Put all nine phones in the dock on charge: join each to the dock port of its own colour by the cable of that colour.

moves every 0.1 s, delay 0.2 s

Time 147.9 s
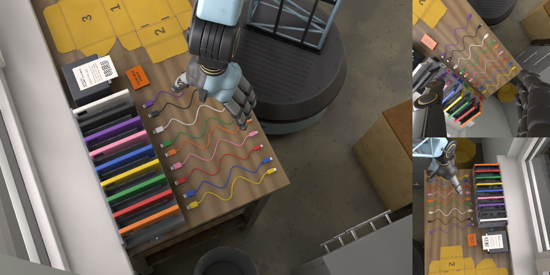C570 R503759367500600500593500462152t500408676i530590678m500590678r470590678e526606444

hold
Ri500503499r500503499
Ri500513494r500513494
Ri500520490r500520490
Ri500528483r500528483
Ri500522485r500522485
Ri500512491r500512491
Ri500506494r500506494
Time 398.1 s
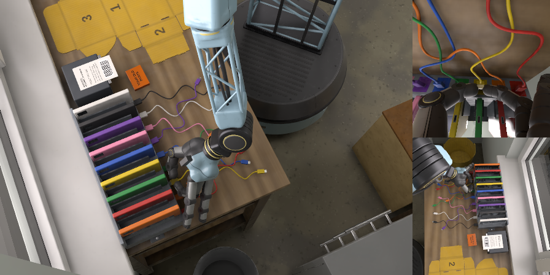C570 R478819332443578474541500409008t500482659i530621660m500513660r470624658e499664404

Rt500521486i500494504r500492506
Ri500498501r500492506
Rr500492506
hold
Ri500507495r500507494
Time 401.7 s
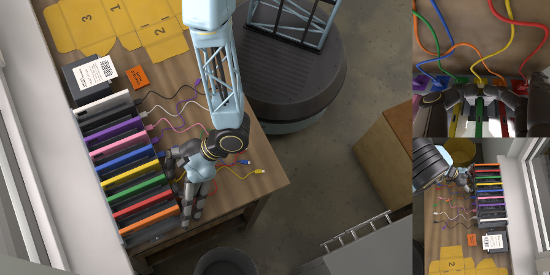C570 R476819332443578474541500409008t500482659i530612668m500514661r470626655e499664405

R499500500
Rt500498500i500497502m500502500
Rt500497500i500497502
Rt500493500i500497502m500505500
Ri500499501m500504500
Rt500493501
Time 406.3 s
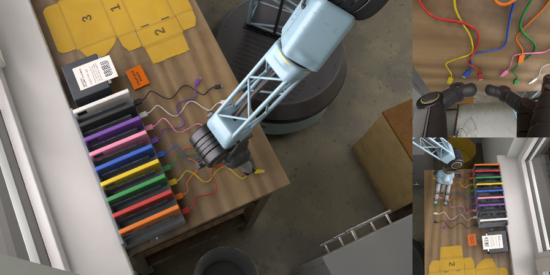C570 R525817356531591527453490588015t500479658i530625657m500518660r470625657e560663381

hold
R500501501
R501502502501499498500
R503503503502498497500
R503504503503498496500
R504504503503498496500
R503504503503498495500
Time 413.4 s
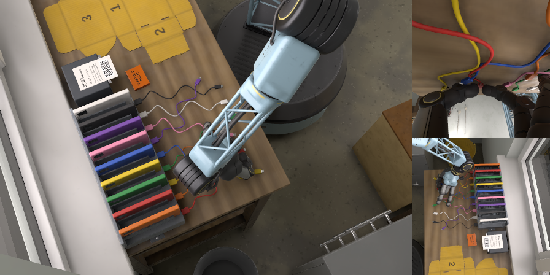C570 R524825356544578545441488580005t500484658i530619662m500511660r470603673e548683376

R499479499501508496500i500492506r500497501
R497473498501519492500t500514492i500492505m500478486r500497501
R493473498502529487500t500512493i500492505m500481488r500497501
R490474497503535484500t500513492i500492505m500479487
R489476496504538483500t500514491i500492505m500477485
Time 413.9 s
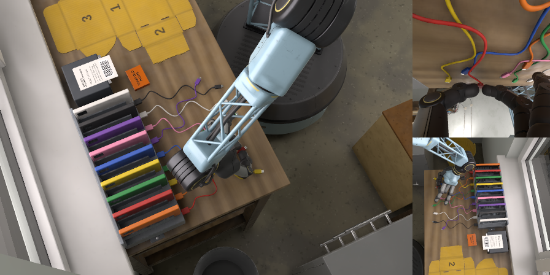C570 R524818356553575540450489586004t500484658i530610668m500511660r470595676e544679378

R489479496505538482500t500515490i500492504m500476483
R489481496506538481500
R489482495506538480500i500496502
R489484495507538480500i500496501
R489486495508537479500
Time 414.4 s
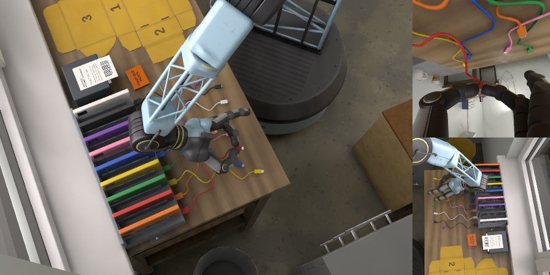C570 R520806353584554500508488599004t500484658i530598675m500511661r470594676e519675388

R488488494508536478500
R488490493508536477500
R488492492508535476500
R488494491508534475500
R487497490508533474500
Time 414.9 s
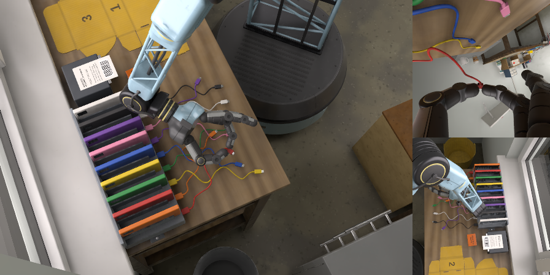C570 R514799349582526449557462573004t500484658i530594676m500511661r470594676e500675399

R487500490508533473500
R487504489507532472500
R487506489507531472500
R486507488506530471500
R485507487505530470500
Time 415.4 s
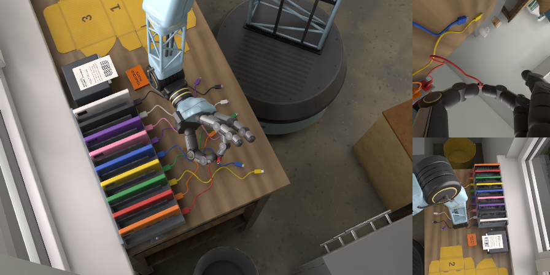C570 R506797342548505412560426529004t500484658i530594676m500511661r470594676e487679408

R485508486504529470500
R484508485503527471500
R483508485501524473500
R483509485501521476500
R481508484500515483500
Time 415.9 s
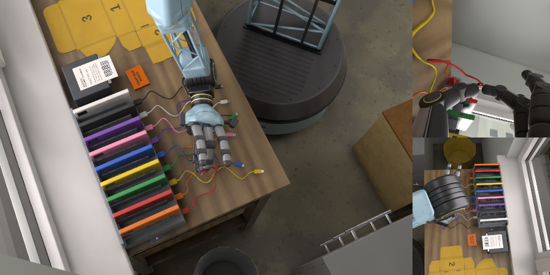C570 R497800335501500400521402500004t500484658i530594676m500511661r470594676e478686415

R480508483500507492500
R480508485
R485505489
R491503494
R495501497t500513492i500499501m500479487
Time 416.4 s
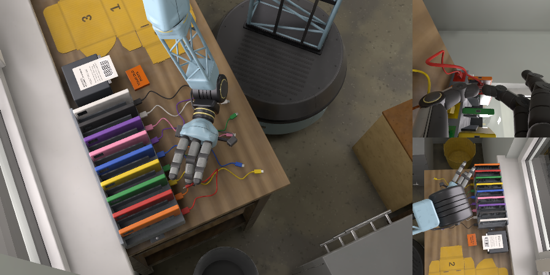C570 R487804327480503402496400498004t500484658i530594676m500511661r470594676e474692418

R497501499t500510495i500497502m500484491r500497502
R499500500t500508496i500498501m500487493r500498501
Ri500499500r500499500
Ri500501499r500501499
hold
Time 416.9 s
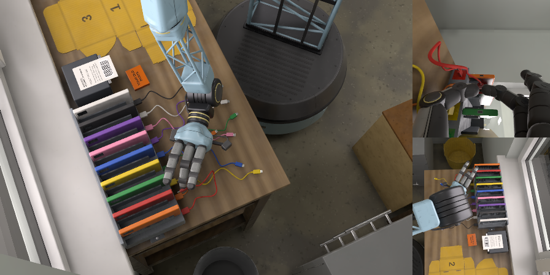C570 R484805325480503402496400498004t500484659i530592677m500511661r470592677e474693418

hold
R498499501500503499500t500510494i500502500m500485491r500502500
R497498503500504499500m500484491
R497498502500503500500
R498499500m500484490
Rt500511494
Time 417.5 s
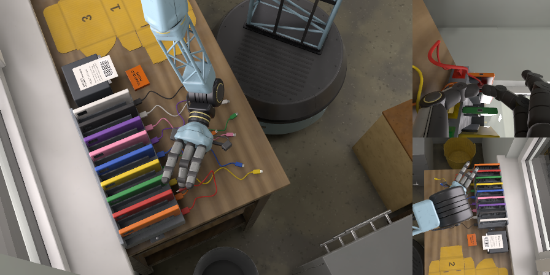C570 R483805326477504403495400498004t500484659i530595676m500511661r470595676e474693418

R500500499
hold
hold
hold
hold
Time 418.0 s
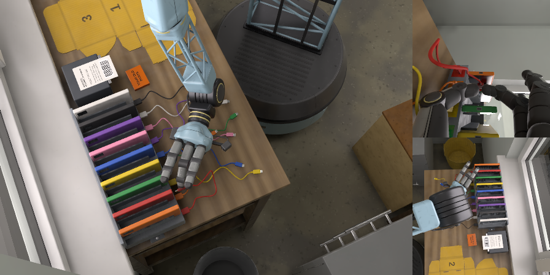C570 R483805326476503403495400498004t500484659i530595676m500511661r470595677e474692418

R499500499
R498500498
R498499498
R498499498
R498500498
R497500497
Rt500512493m500482489
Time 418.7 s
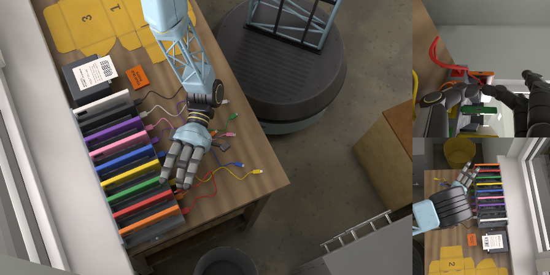C570 R482805325476503403495400498004t500484659i530595676m500511661r470595677e474692418

R498500498t500514492m500480487
R497500498t500515490m500477484
R497500497t500517489m500474482
R496500497t500519487m500472479
R500500500500500500500t500521486m500469477
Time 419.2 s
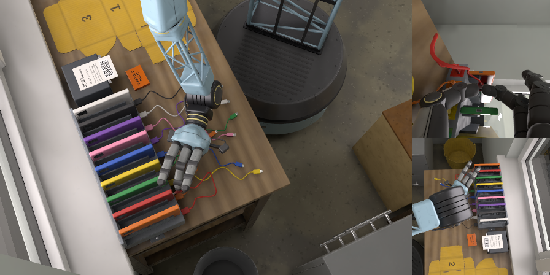C570 R481805324476504403495400497004t500484659i530595676m500511661r470595677e474692418

hold
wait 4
R499499498
R498499498
R497499498
R496499497
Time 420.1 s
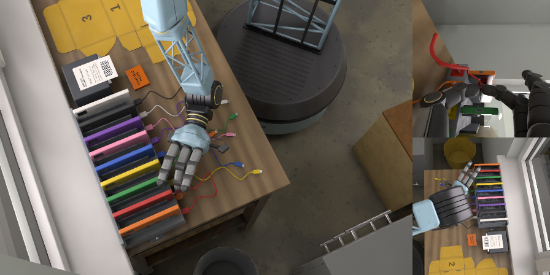C570 R481805324476504403495400497004t500484659i530595676m500511661r470595677e474692418

hold
hold
hold
R495499497
R493499496499500500500
R492498496
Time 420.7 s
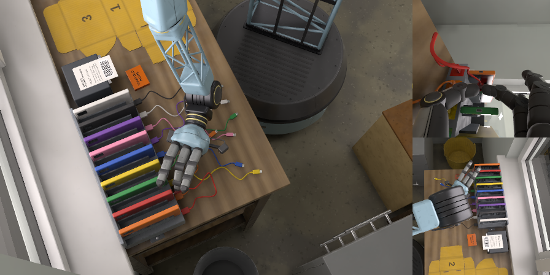C570 R481805324476504403494400497004t500484659i530595676m500511661r470595677e474692418

R492498496
hold
hold
R493499496
R492499496
hold
